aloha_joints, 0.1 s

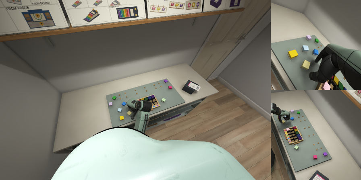R joints 43 -5 128 30 -98 -45, 420 -169 84, 0 -2 -100, 98 22 0, 26, tips 20 25 149, 20 88 150, 8 52 89, -13 48 79. Torso joints 654. Base. Camera 96 -34 826, 54 -28 -79, -46 -89 0
[0.756, -0.091, 2.240, 0.518, -1.716, -0.792, 0.23, 0.020, 0.025, 0.149, 0.020, 0.088, 0.150, 0.008, 0.052, 0.089, -0.013, 0.048, 0.079, 0.654, 0.000, 0.000, 0.000]

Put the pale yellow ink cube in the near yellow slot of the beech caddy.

[0.722, -0.100, 2.236, 0.548, -1.732, -0.834, 0.22, 0.020, 0.025, 0.148, 0.020, 0.088, 0.150, 0.008, 0.052, 0.089, -0.013, 0.048, 0.079, 0.654, 0.000, 0.000, 0.000]
